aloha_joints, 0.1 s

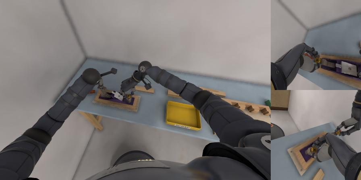R joints 46 24 -57 83 79 -72 -55, 499 -29 90, 0 -1 -100, -13 99 -1, 17, tips 16 29 124, 24 62 126, 5 61 126, -10 40 58, -21 40 53. L joints 37 23 -46 104 10 -93 60, 565 133 142, 1 -1 -100, -96 -26 0, 18, tips 14 -29 124, 24 -61 126, 6 -61 125, -9 -41 58, -21 -40 53. Torso joints 857. Base. Head -9 55. Camera 121 -11 678, 57 -9 -82, -16 -99 0
[0.640, 0.408, -0.795, 1.811, 0.182, -1.632, 1.041, 0.18, 0.014, -0.029, 0.124, 0.024, -0.061, 0.126, 0.006, -0.061, 0.125, -0.009, -0.041, 0.058, -0.021, -0.040, 0.053, 0.808, 0.413, -0.996, 1.455, 1.374, -1.264, -0.953, 0.18, 0.016, 0.029, 0.124, 0.024, 0.062, 0.126, 0.005, 0.061, 0.126, -0.010, 0.040, 0.058, -0.021, 0.040, 0.053, 0.857, 0.000, 0.000, 0.000, -0.162, 0.953]

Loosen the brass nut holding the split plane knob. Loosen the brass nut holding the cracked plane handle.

[0.657, 0.243, -0.776, 1.694, -0.025, -1.898, 1.333, 0.03, 0.017, -0.039, 0.122, 0.023, -0.054, 0.124, 0.006, -0.057, 0.123, -0.010, -0.041, 0.057, -0.021, -0.040, 0.052, 0.910, 0.309, -1.049, 1.241, 1.521, -1.488, -1.408, 0.02, 0.015, 0.038, 0.122, 0.023, 0.056, 0.124, 0.006, 0.056, 0.124, -0.010, 0.041, 0.057, -0.021, 0.041, 0.052, 0.857, 0.000, 0.000, 0.000, -0.162, 0.953]
